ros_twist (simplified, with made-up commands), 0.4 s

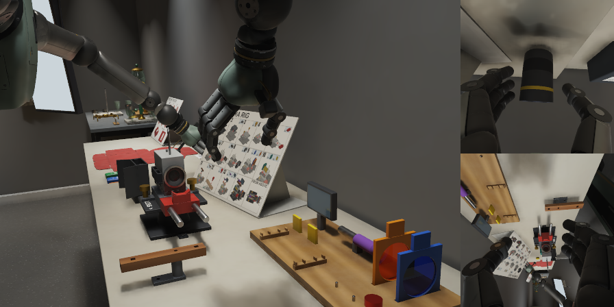R 455 -349 279, 0 47 -88, -100 0 0, 80, tips 0 -50 145, 23 47 147, 0 48 147, -23 47 147. L 679 530 64, 71 -3 -71, 5 100 0, 77, tips 0 50 145, 23 -44 147, 0 -44 147, -23 -45 147. Base. Camera 207 -990 406, 33 92 -21, 94 -35 -5

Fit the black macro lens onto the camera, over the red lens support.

right_twist: {linear: {x: 0.001, y: 0.002, z: 0.000}, angular: {x: 0.00, y: 0.00, z: 0.00}}
right_gripper: {position: 0.080}
right_thumb: {thumb_x: 0.000, thumb_y: 0.000, thumb_z: 0.000}
right_index: {index_x: 0.000, index_y: 0.000, index_z: 0.000}
right_middle: {middle_x: 0.000, middle_y: 0.000, middle_z: 0.000}
right_ring: {ring_x: 0.000, ring_y: 0.000, ring_z: 0.000}
left_twist: {linear: {x: 0.036, y: -0.003, z: -0.036}, angular: {x: 0.00, y: 0.00, z: 0.00}}
left_gripper: {position: 0.050}
left_thumb: {thumb_x: 0.000, thumb_y: -0.023, thumb_z: 0.000}
left_index: {index_x: 0.000, index_y: 0.025, index_z: 0.000}
left_middle: {middle_x: 0.000, middle_y: 0.025, middle_z: 0.000}
left_ring: {ring_x: 0.000, ring_y: 0.025, ring_z: 0.000}
cmd_vel: {linear: {x: 0.000, y: 0.000}, angular: {z: 0.000}}
